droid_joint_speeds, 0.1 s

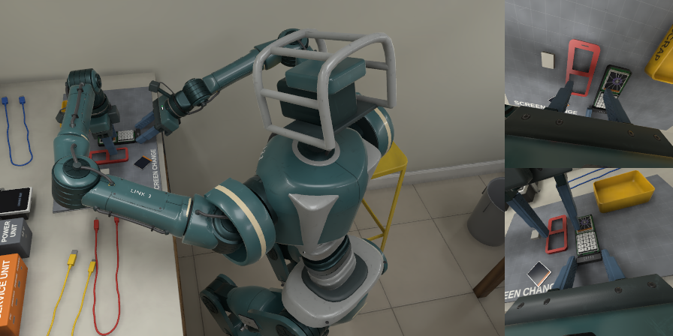R joints 102 13 -107 93 -110 28 -141, 523 138 26, 41 68 -61, 85 -52 0, 47. L joints 110 40 -105 79 113 -89 96, 524 226 45, -6 -12 -99, 85 -52 1, 56. Torso joints 249. Base. Camera -314 570 921, 44 -49 -75, -69 -72 6

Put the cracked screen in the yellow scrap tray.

[0.00, 0.00, 0.00, 0.01, -0.01, 0.01, 0.02, 0.66, -0.05, -0.41, -0.04, -0.51, -0.27, -0.01, -0.11, 0.49, 0.000, 0.000, 0.000, 0.00]
